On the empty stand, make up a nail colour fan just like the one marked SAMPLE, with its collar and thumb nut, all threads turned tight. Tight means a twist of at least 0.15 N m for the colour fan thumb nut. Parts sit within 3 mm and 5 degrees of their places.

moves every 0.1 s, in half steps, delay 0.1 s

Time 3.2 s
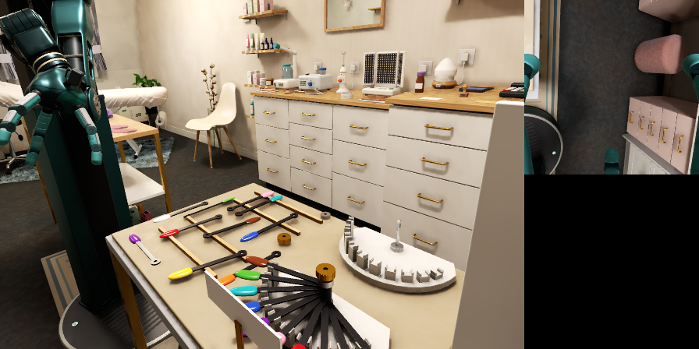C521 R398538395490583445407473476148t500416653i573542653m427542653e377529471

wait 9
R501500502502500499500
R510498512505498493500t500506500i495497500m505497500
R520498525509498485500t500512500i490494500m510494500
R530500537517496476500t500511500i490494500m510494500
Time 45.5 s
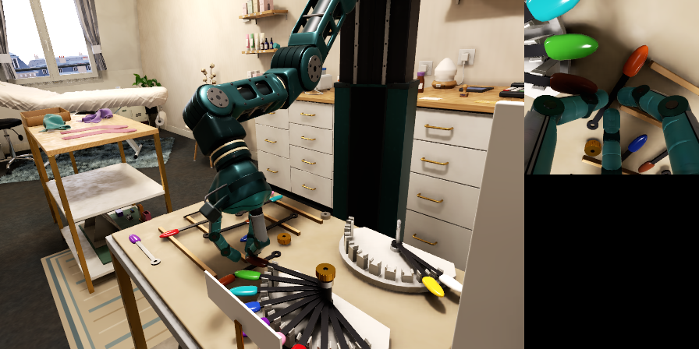C521 R487580369500600500439500579013t500487651i514508652m486508652e516512433

Rt500495502
R500516506t500494503
R507528524
R511534529t500494503
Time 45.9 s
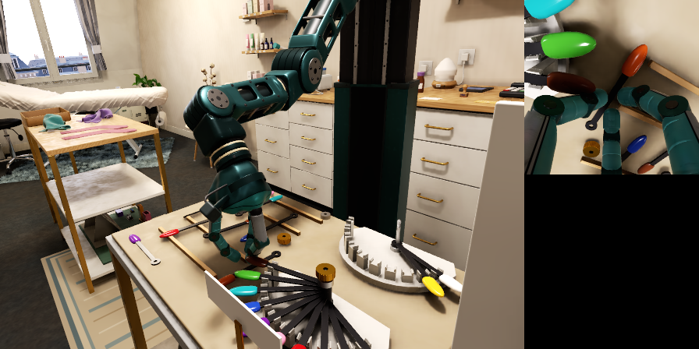C521 R487581370500600500439500579015t500485652i514508652m486508652e516513434

R507522519t500499500
R503514509t500502499
R501514504
R501510501t500502499
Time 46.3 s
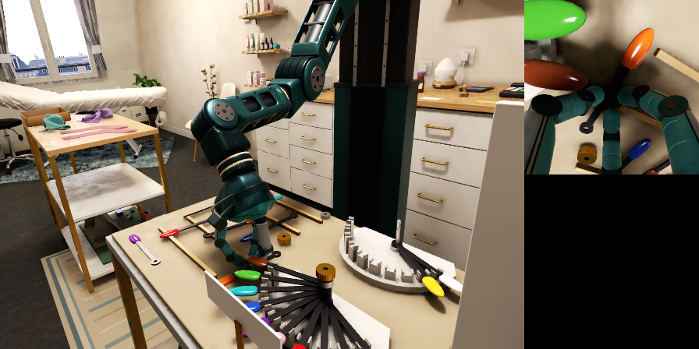C521 R488587374500600500439500579016t500483653i514508652m486508652e519517437

R501506499
R500506500
R500506500
hold
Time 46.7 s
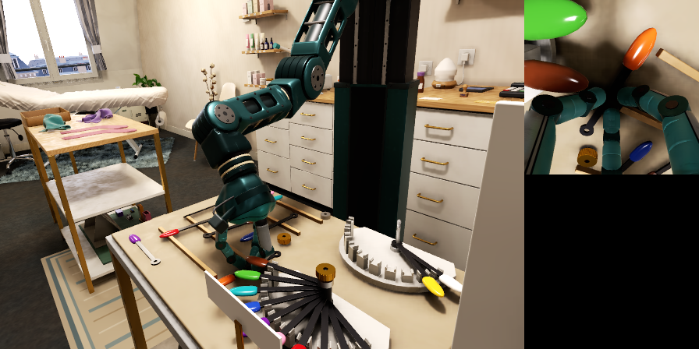C521 R488587373500600500439500579015t500484652i514508652m486508652e518517437

hold
Rt500503500i497498500m502499500
Rt500505500i496498500m504498500
hold
Rt500506500i495497500m504498500
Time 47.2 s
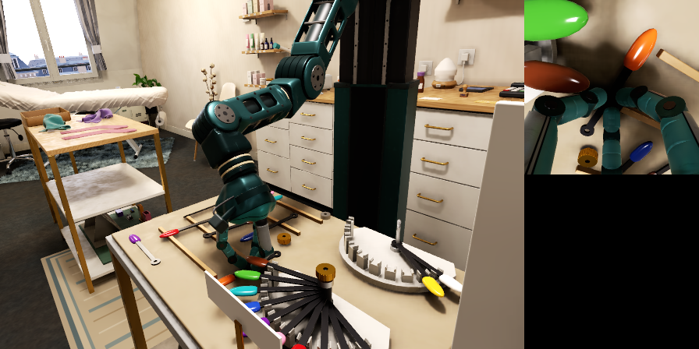C521 R488587373500600500439500579011t500486653i512507653m488507652e518517437

Rt500506500i496497500m504498500
Rt500506499i495497500m504498500
Rt500502499i497498500m505497500
Rt500503498i498499499m503498499
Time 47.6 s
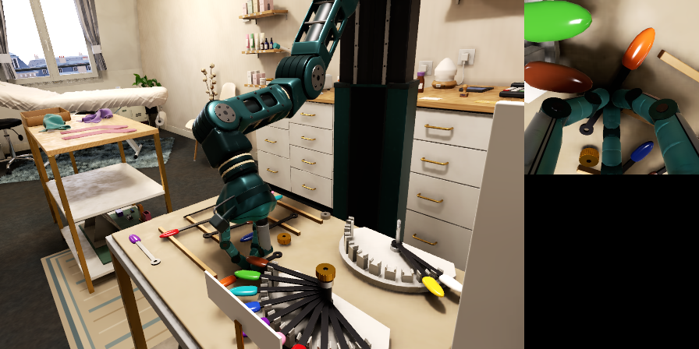C521 R488587373500600500439500579002t500489653i507504653m492504653e518517437

Rt500506497i495497496m504497497
R498508504t500509496i491495494m508495494
Rt500511496i488493493m511494493
R498502504
R498498504
R500490503t500510495
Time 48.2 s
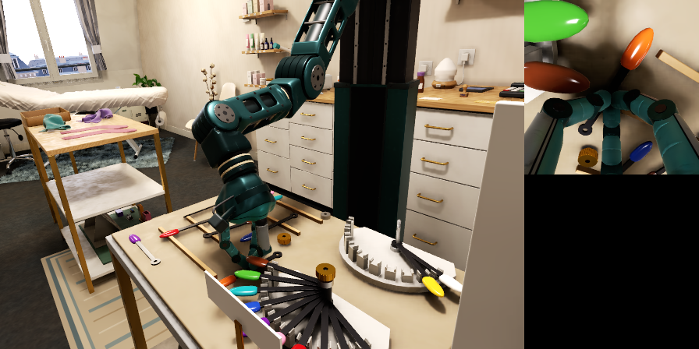C521 R488587373500600500439500579000t500491653i506504652m494504652e518517437

R501482501
R501486501
R500494500
hold
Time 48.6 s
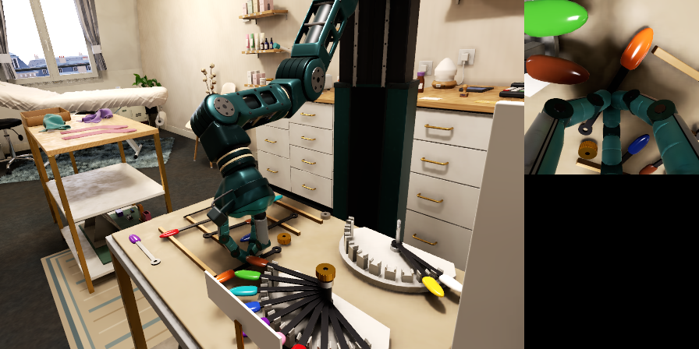C521 R488584374500600500439500579000t500491653i506504652m494504652e519518438

hold
R504480499
R511456497499498501500
R528438495487492507500
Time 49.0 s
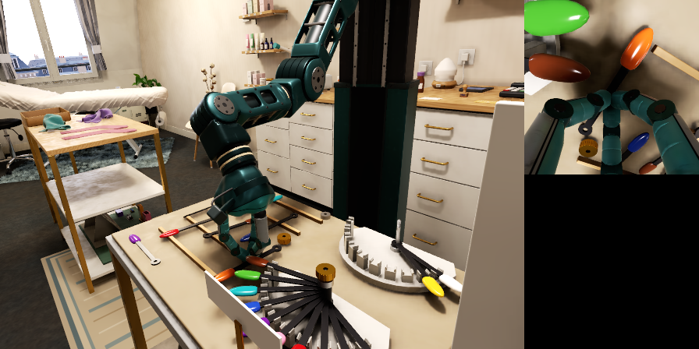C521 R488581373499600500439500579000t500491653i506504652m494504652e520519439

R550432491477484514500
R575438489467478518500
R594448485463472519500
R604460481473468515500
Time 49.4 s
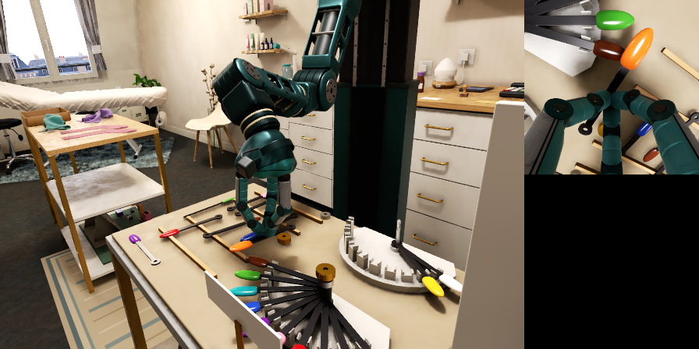C521 R501567371490597480429507570000t500491653i506504652m494504652e533529448

R607470478486466508500
R607482476494466503500
R607492473500466500500
R608498474514466498500
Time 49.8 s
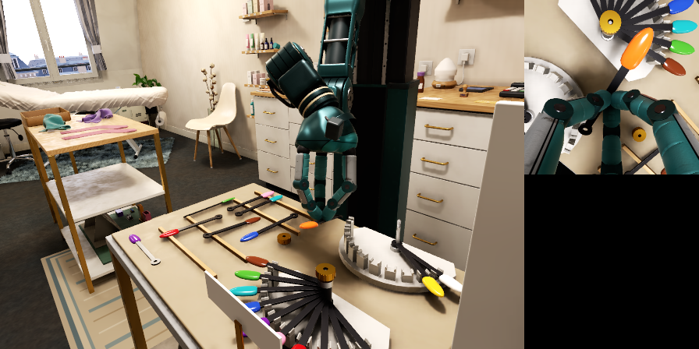C521 R521561366490594468415508551000t500491653i506504652m494504652e539531449

R605504474527466496500
R597512474538470497500
R583518476544474497500
R558522483533480497500
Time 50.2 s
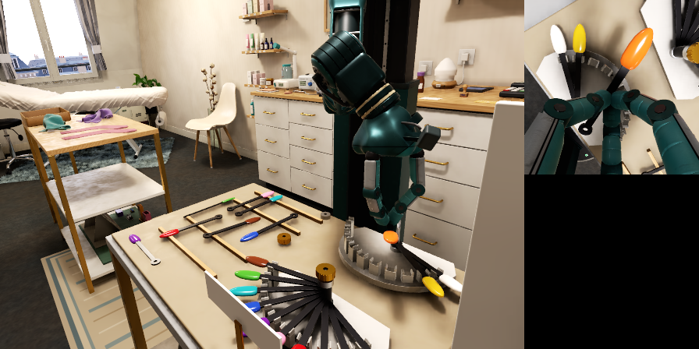C521 R544563361498599484405502530000t500491653i506504652m494504652e544525436

R536522491517488498500
R516514499
hold
hold
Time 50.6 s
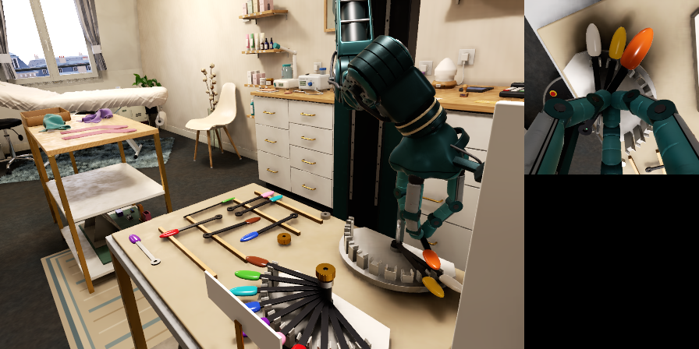C521 R553567358500600501402499520000t500491653i506504652m494504652e546518426

hold
hold
hold
R489500505
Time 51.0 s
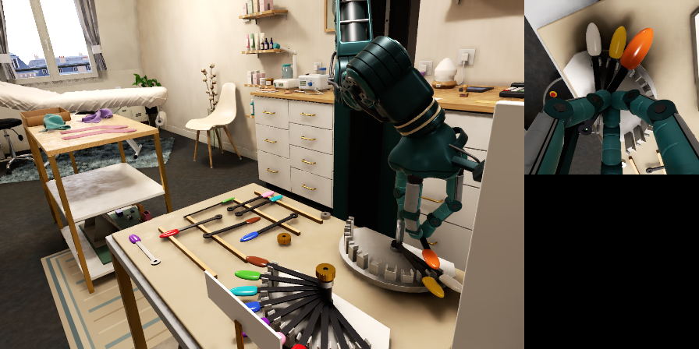C521 R553567359500600500402500520000t500491653i506504652m494504652e546519427

R477500511
R477502511
R483506508500498500500
R490506504
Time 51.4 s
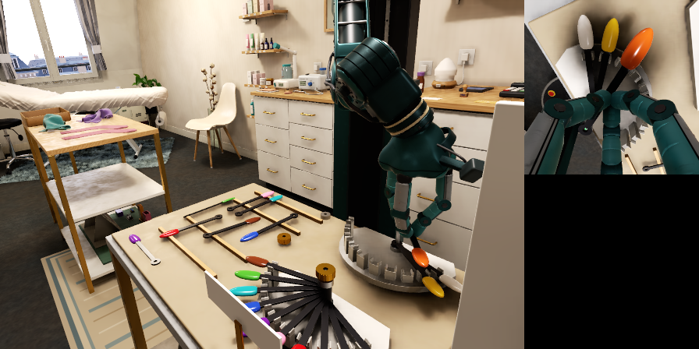C521 R549567361500600500402500520000t500491653i506504652m494504652e544520428

R499506501
hold
hold
hold
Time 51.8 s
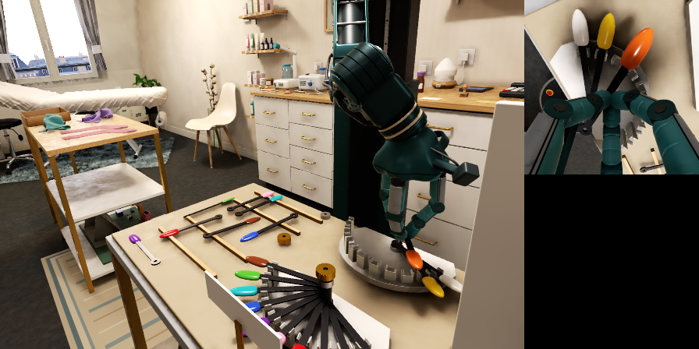C521 R549568361500600500402500519000t500491653i506504652m494504652e544520428

hold
R500502503
R500504503
R500504500
R500506500
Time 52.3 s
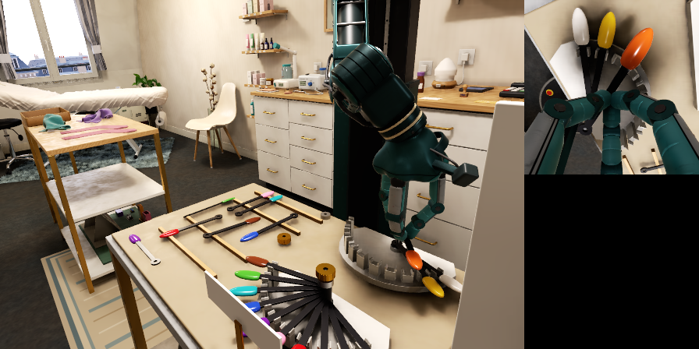C521 R549569361500600500402500519000t500491653i506504652m494504652e544520429

hold
R500502500
hold
R500500500
hold
R500504500
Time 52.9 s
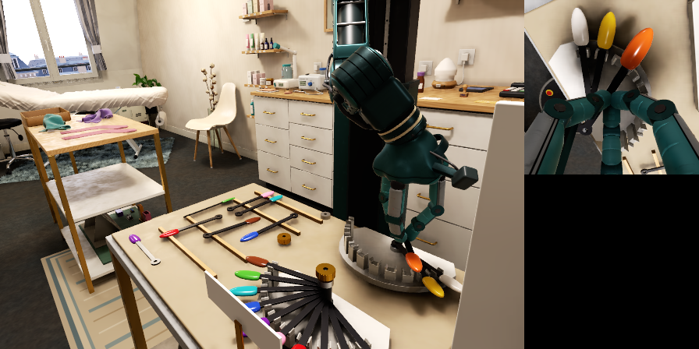C521 R549570361500600500402500519000t500491653i506504652m494504652e544520429

R500518500
R500532500
R499540501500502500500
R500538500
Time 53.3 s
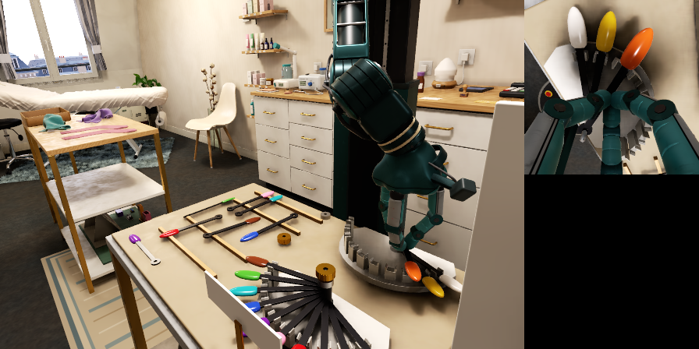C521 R549575361500600500402500520000t500491653i506504652m494504652e544520429

R500526500
R500514500
hold
hold
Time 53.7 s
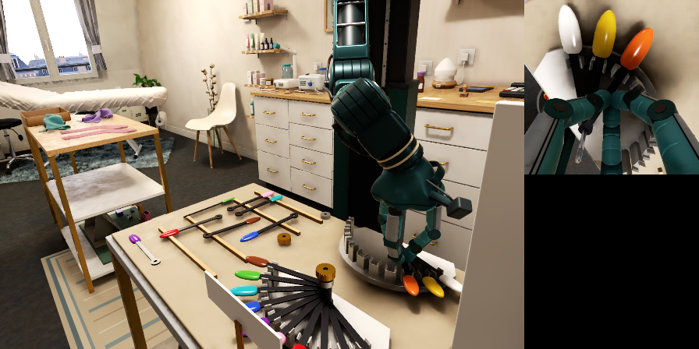C521 R549580361500600500402500520000t500491653i506504652m494504652e544521429

R500500500
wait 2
Rt500506496i493496495m506497496
R500498500t500499498i501501498m499501499
Rt500494499i507504500m493504500
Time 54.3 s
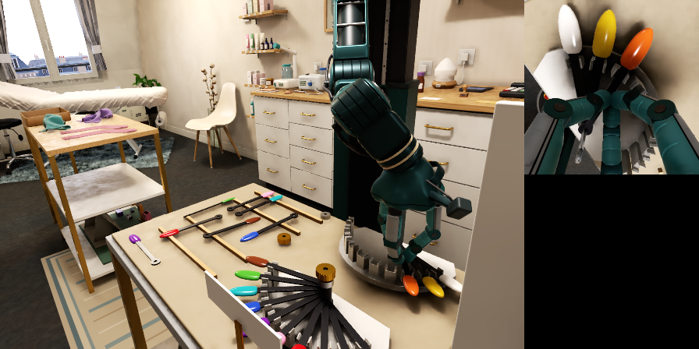C521 R549580361500600500402500520000t500491653i506504652m493504652e544521430

Rt500493500
Ri506503501
hold
hold
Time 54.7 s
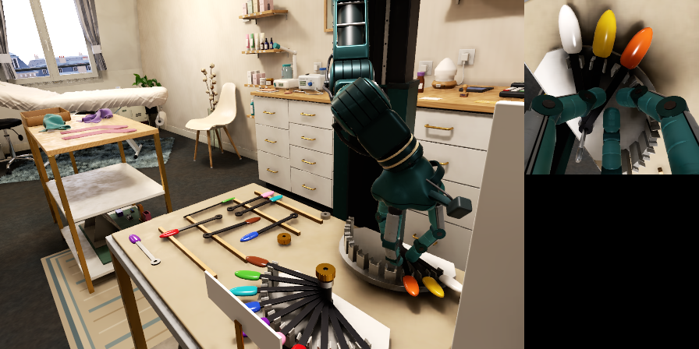C521 R549580361500600500402500520015t500484652i514508652m487508652e544521430

hold
R500498500
R499492501
R490476504497502500500
R477462511494506500500
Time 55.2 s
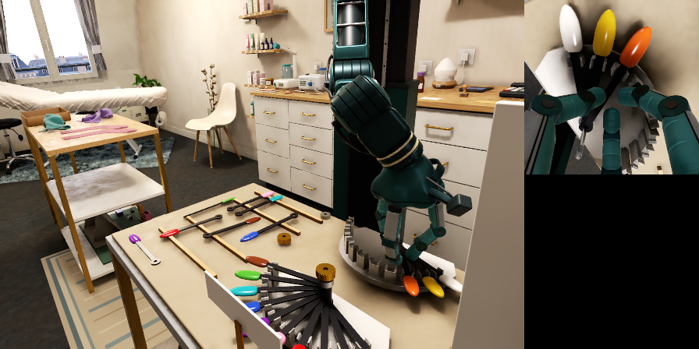C521 R548577361500600499402500521015t500484652i514508652m487508652e544521430

R450458526484512501500
R423462541473518504500
R406472549466522505500
R396482553467524506500
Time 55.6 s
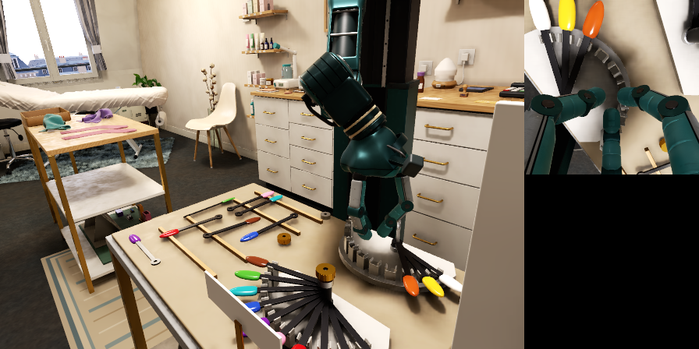C521 R533569369497598481405503533015t500484652i514508652m487508652e541529445

R393492553474526508500
R393498550486528508500
R391502548494528506500
R391504548500526503500
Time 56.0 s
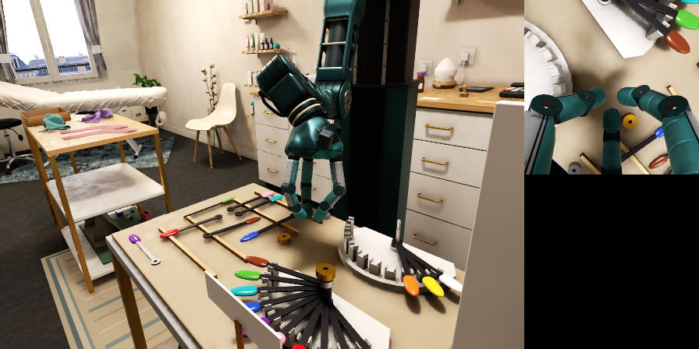C521 R512567378488595470413504548015t500484652i514508652m487508652e539533456

R393506550501526501500
R393510550501528501500
R393514550506528500500
R393514547511526495500
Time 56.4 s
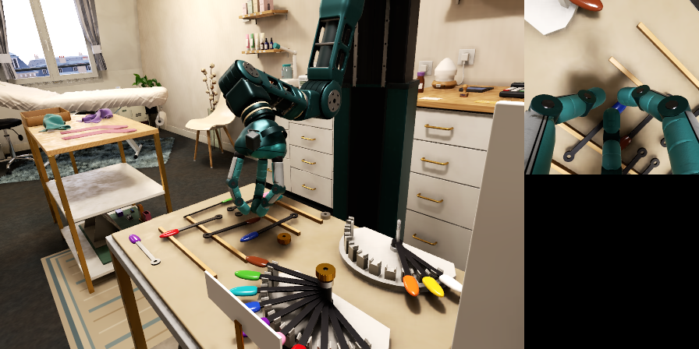C521 R485570391481595475426503567015t500484652i514508652m487508652e530532460

R391516546519526488500
R393520544523524481500
R404524539525522477500
R419524533522520476500
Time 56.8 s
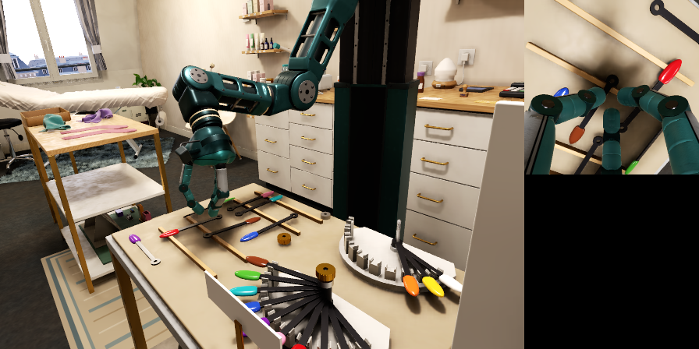C521 R465574400490599490438502578015t500484652i514508652m487508652e517526456

R441524526515514483500
R464524518507510493500
R484516510
R494506503
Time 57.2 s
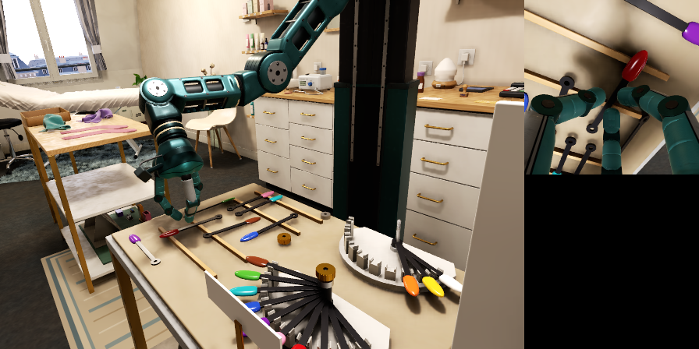C521 R453579406500600500446500584015t500484652i514508652m487508652e501513452

hold
hold
R511510517
R518518533
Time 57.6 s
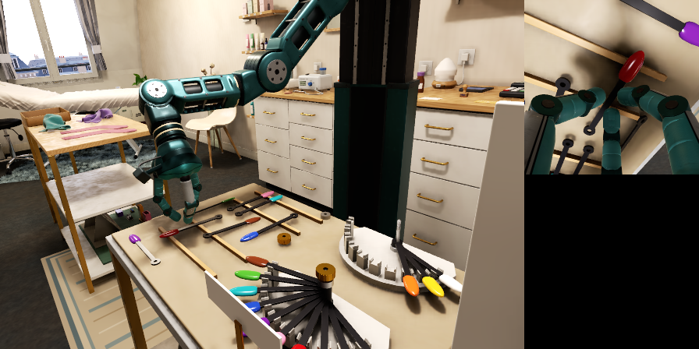C521 R454580407500600500446500584015t500484652i514508652m487508652e502515453

R515518527
R508514514
R501514504
R500514500
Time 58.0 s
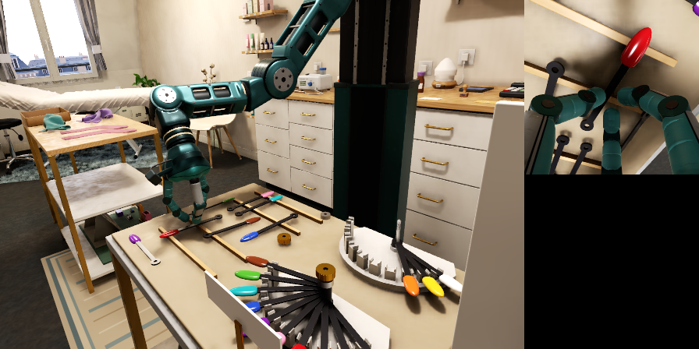C521 R456583411500600500446500584015t500484652i514508652m487508652e505518456

R500508500
R500504500
R500502500
hold
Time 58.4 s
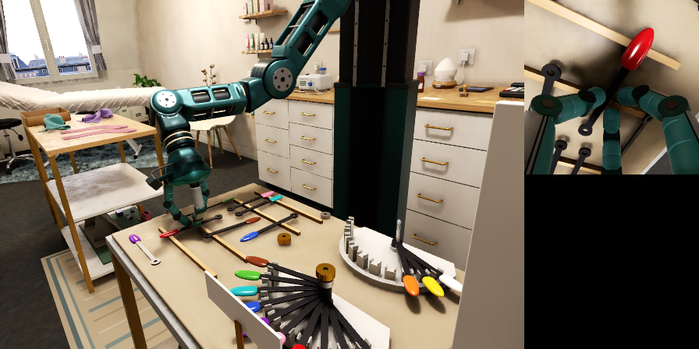C521 R456585411500600500446500584015t500484652i514508652m487508652e505518456

hold
Rt500505500i496498500m504498500
hold
Rt500505500i496498500
Rt500505500i495497500m504498500
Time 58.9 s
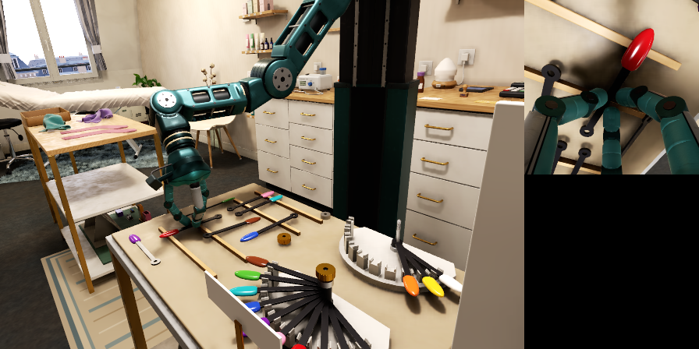C521 R456585411500600500446500584009t500487652i512507653m489506652e505518456

Rt500499500m504498500
Rt500499500i495497500m499500500
Rt500502499i497498498m502499499
Rt500507498i494497496m505497497
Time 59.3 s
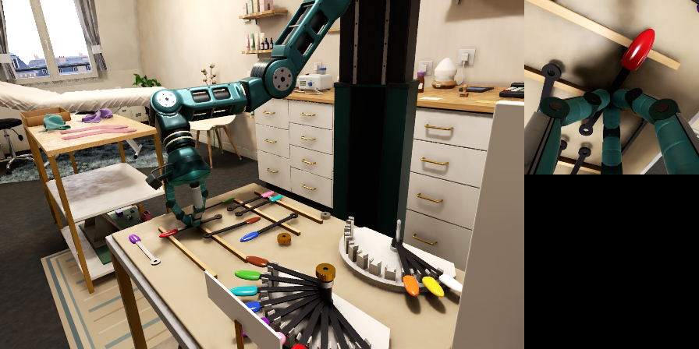C521 R456585411500600500446500584004t500488653i507504653m491505652e505518456

Rt500510496i491495493m510494494
Rt500509496i490494493m510494494
hold
R500496500
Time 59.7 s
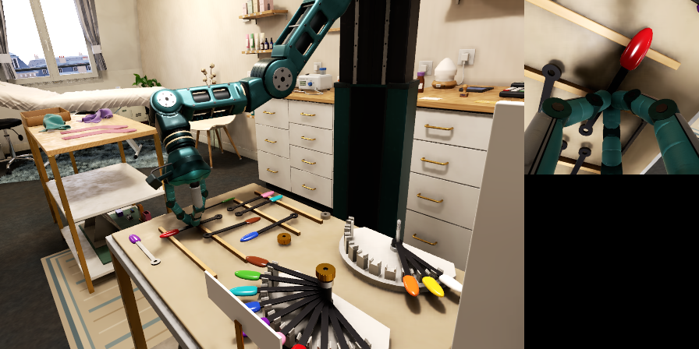C521 R456585411500600500446500584000t500491652i506504652m493504651e505518456

R500490500
R500482500
R500482500
R501490501
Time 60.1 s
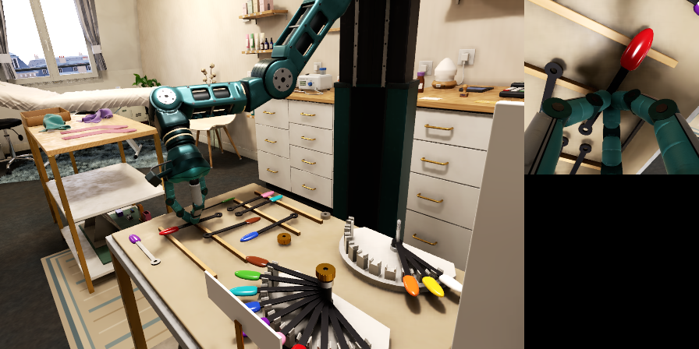C521 R456583411500600500446500584000t500491652i506504652m493504651e505518456

hold
hold
hold
R512482492499498501500
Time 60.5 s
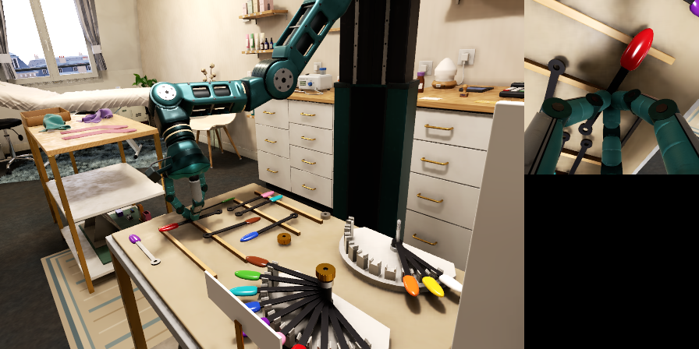C521 R456581411500600500446500584000t500491652i506504652m493504651e505518456

R530464482496496504500
R556458472488492514500
R579460461483488522500
R594464454478484524500
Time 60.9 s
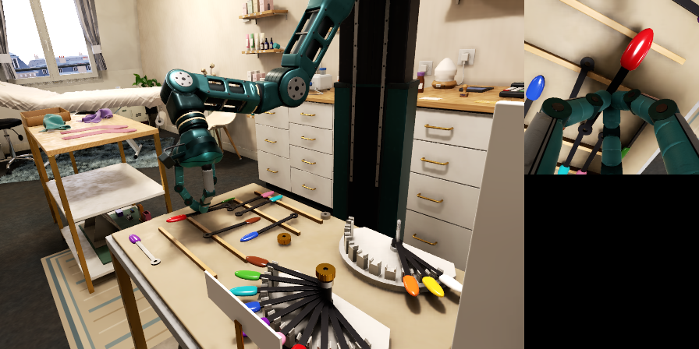C521 R464574406492599493443501582000t500491652i506504652m493504651e513524457

R602468450475484521500
R603472446480484514500
R603476443484482507500
R602480442490482501500
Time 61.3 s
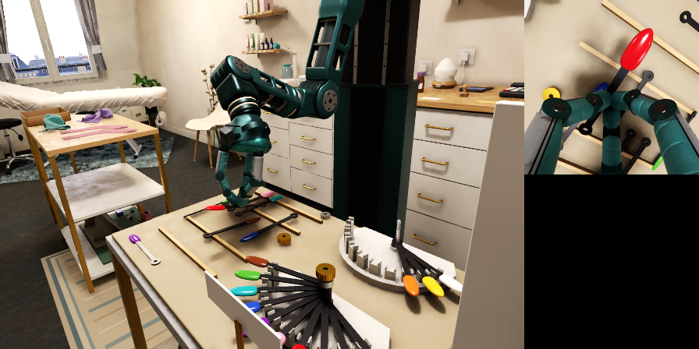C521 R486567394481595477433504574000t500491652i506504652m493504651e531533462

R603484443496482496500
R603484443497482494500
R602486444497482494500
R603488443502482493500
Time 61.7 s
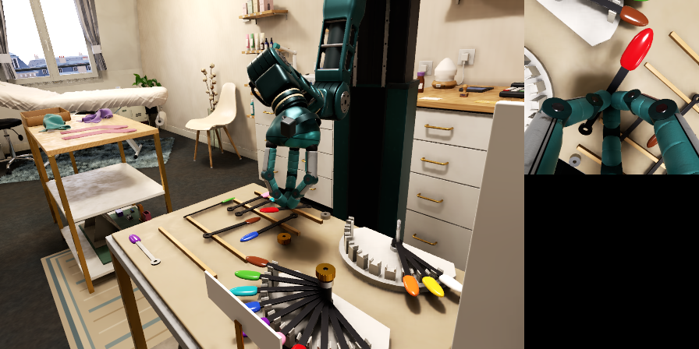C521 R512563380487595471422508562000t500491652i506504652m493504651e540534459

R602492442509482492500
R600496440519482491500
R600498440529482489500
R595504443533484491500
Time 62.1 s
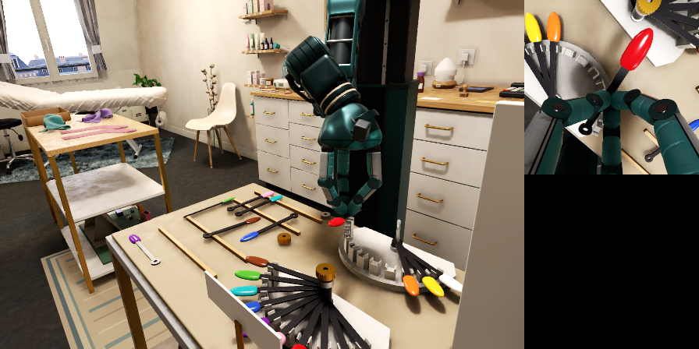C521 R534562367496599483415506552000t500491652i506504652m493504651e542529444

R583512451533488494500
R562518466521490496500
R536522480509494497500
R514514492
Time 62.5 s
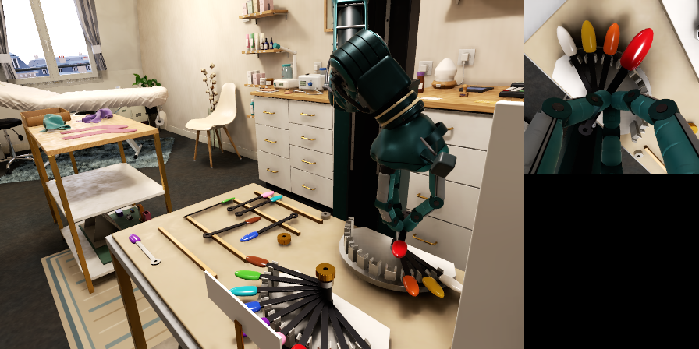C521 R548565360500600500412500547000t500491652i506504652m493504651e544522432

R503504500
hold
hold
R488500508
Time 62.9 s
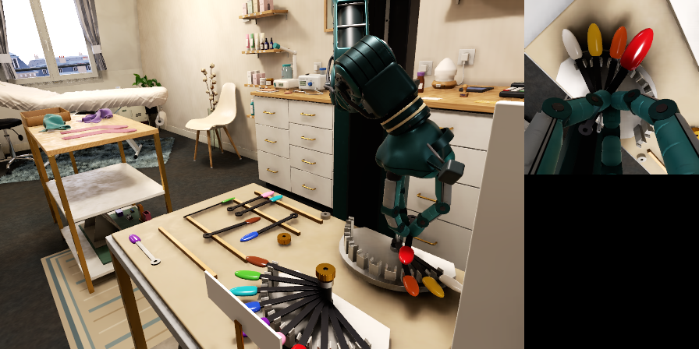C521 R549566359500600500411500546000t500491652i506504652m493504651e545522431

R480500517
R481502518
R486506514
R491508508
